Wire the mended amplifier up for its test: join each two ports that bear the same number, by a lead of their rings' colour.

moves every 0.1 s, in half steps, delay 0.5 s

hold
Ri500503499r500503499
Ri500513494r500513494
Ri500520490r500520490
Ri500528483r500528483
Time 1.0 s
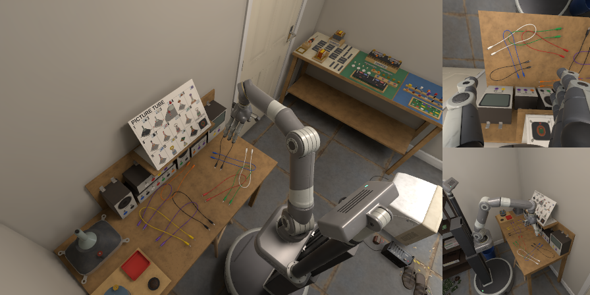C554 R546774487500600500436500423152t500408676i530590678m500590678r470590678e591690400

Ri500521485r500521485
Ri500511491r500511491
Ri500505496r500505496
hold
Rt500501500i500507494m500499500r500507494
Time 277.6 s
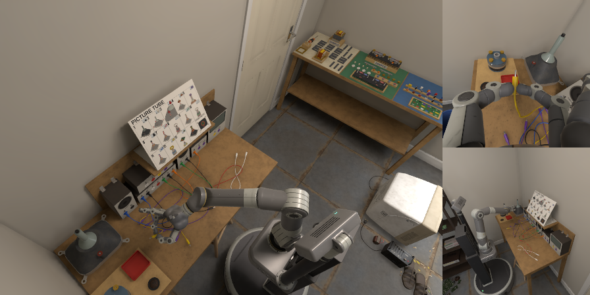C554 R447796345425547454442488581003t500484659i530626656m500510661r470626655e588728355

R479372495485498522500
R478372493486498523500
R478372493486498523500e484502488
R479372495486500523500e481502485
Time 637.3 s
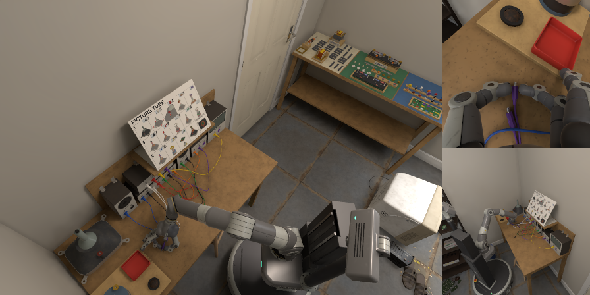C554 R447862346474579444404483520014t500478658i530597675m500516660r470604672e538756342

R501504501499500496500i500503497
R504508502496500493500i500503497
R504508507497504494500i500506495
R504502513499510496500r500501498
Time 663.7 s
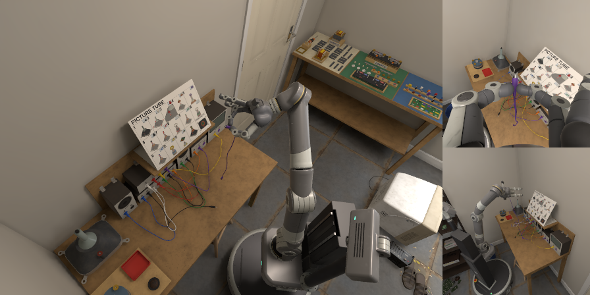C554 R523695420414550485475486596003t500483658i530626655m500510661r470625656e594728359

hold
hold
hold
hold
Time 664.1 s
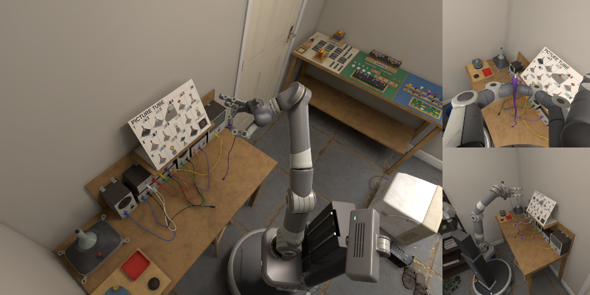C554 R523695420414550485475486596003t500483658i530626655m500510661r470625656e594728359

R501510499
R501522499
R503526497
R503528503
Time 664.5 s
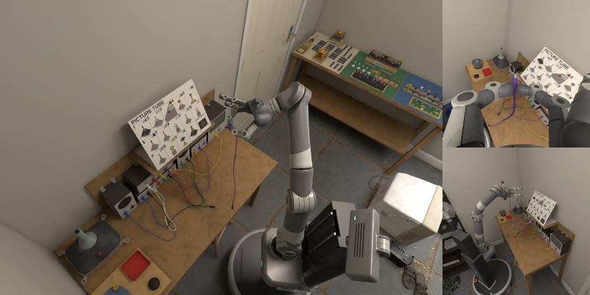C554 R523695420414550485475486596003t500483658i530626655m500510661r470625656e594728359

R501528504
R501524501
R497526497
R499524499
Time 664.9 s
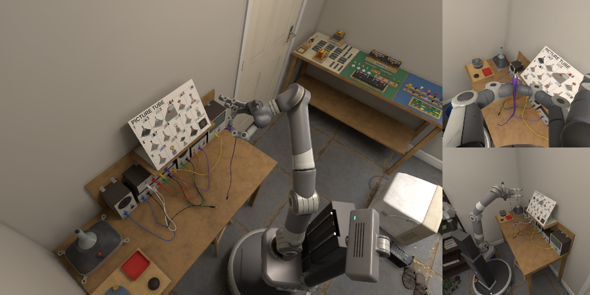C554 R523698420414549484475486596003t500483658i530626655m500510661r470625656e598727357

R503520500
R501518499
R500516500e507500493
R501514501e499500490
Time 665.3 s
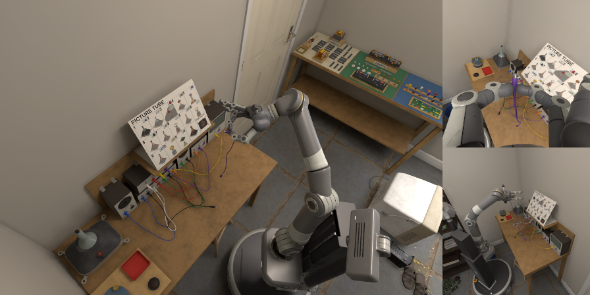C554 R523703421414549484474486596003t500483658i530626655m500510661r470625656e615727358

R499514499e500500492
R499514499e502500493
R500514500e502500493
R500514500e502500493
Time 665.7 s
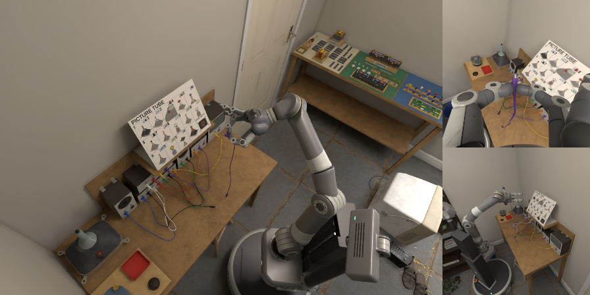C554 R523709420414549484475486596003t500483658i530626655m500510661r470625656e621728357

R500512500e503500494
R500512500
R500512500
R501512499
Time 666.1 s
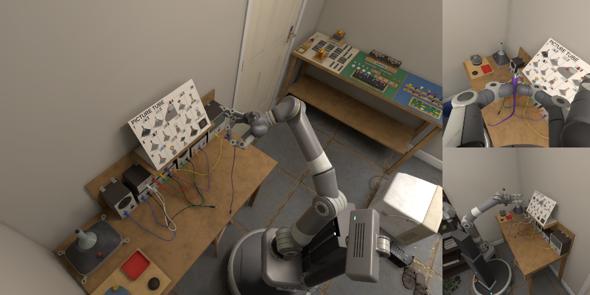C554 R523712420414549485475486596003t500483658i530626655m500510661r470625656e622728355

R503512500e499498493
R501512501e495498491
R499512501e497498494
R501512504
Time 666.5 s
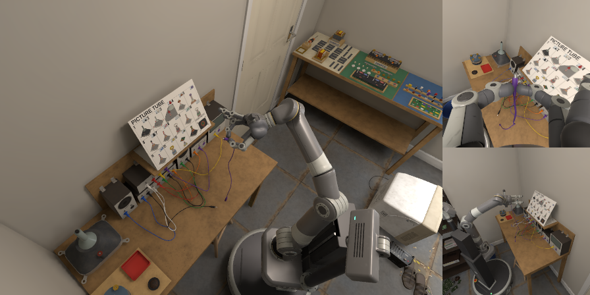C554 R523715420414549485475486596003t500483658i530626655m500510661r470625656e623728354

R505512517499502499500
R508516533500506497500
R508522553500510494500
R508530568498514491500
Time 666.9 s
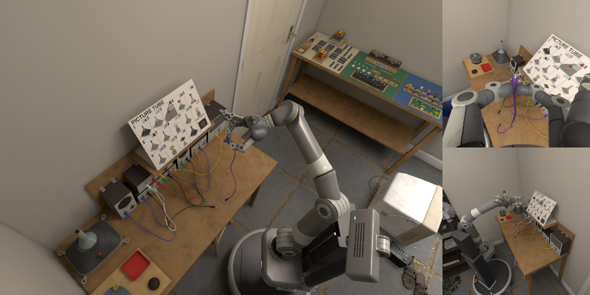C554 R523718420414550485475486596003t500483658i530626655m500510661r470625656e623728353

R506538581496518490500
R505542585498520489500
R508542585496520487500
R508544588496522487500
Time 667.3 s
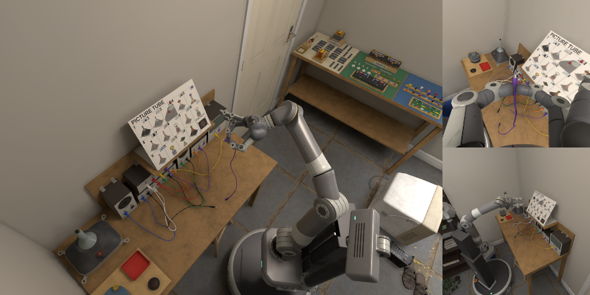C554 R524720423415550486476486596003t500483658i530626655m500510661r470625656e622728353

R508550588496520490500
R511552583497516494500
R511558580499512496500
R511566574499510496500
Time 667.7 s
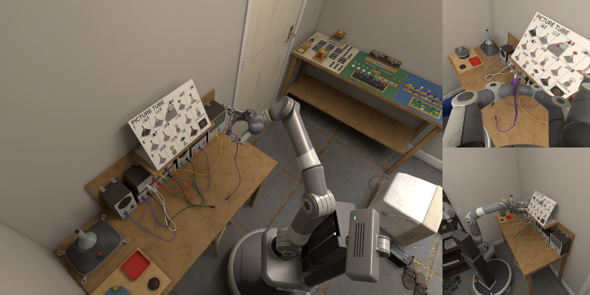C554 R526729441417556496488490599003t500483658i530626655m500510661r470625656e608727356

R510574570499512496500
R509578563499514496500
R509578557497514497500
R509580557497516497500e465520527
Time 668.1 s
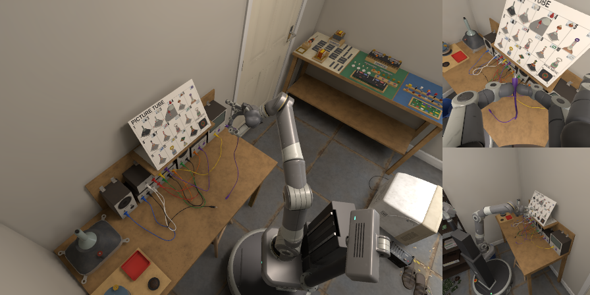C554 R527740460422563505501493600003t500483658i530626655m500510661r470625656e590729364

R507582558497518494500
R503582554496516493500
R506582554495516494500
R508584556496518496500
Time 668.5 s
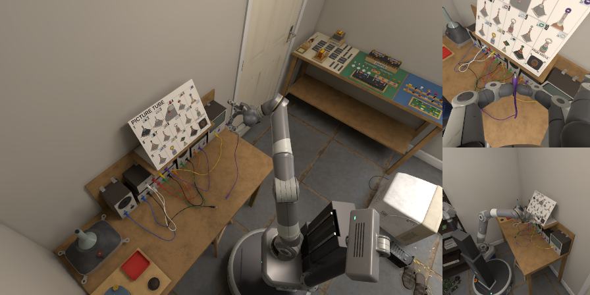C554 R529754475425565510508494600003t500483658i530626655m500510661r470625656e582733373

R505584555496518496500
R505582553495518494500e462536538
R506582554495518494500e460540539
R506584554496516496500
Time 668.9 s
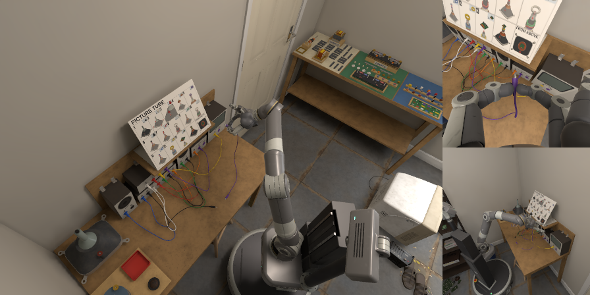C554 R531772487428568516519497598003t500483658i530626655m500510661r470625656e574739380

R506582554494516497500
R505582555494518497500
R503584554494518497500
R506584554494516497500e475556544
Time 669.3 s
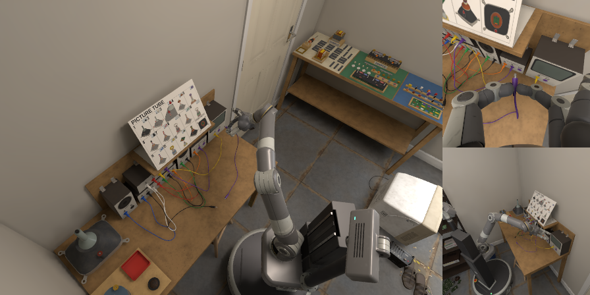C554 R532793501434572522533501595003t500483658i530626655m500510661r470625656e566746388

R506582554494516497500
R503584554494516497500
R502582555494516497500
R499582555494516497500
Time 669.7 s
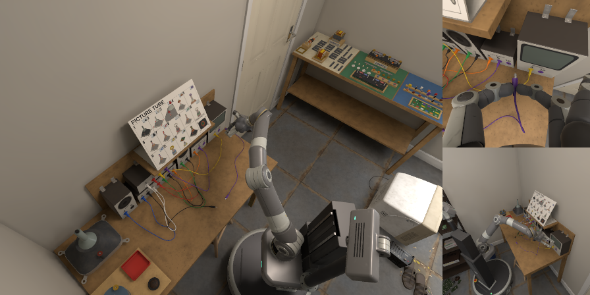C554 R534811514439575526544504590003t500483658i530626655m500510661r470625656e560756398

R495580554496516498500
R488576549497514500500e493566536
R486560540499510499500
R483540526
